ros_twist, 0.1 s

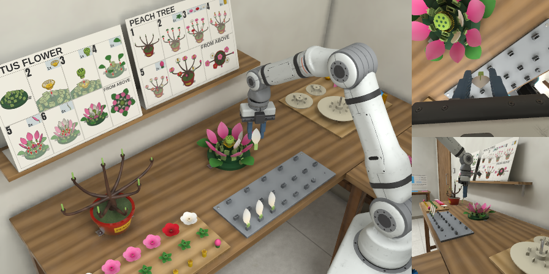R 567 -196 161, -3 2 -100, -79 -62 1, 31. Camera 59 990 1188, 40 -67 -63, -86 -52 1

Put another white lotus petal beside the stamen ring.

twist: {linear: {x: 0.238, y: -0.139, z: 0.029}, angular: {x: -0.05, y: -0.02, z: -0.91}}
gripper: {position: 0.028}
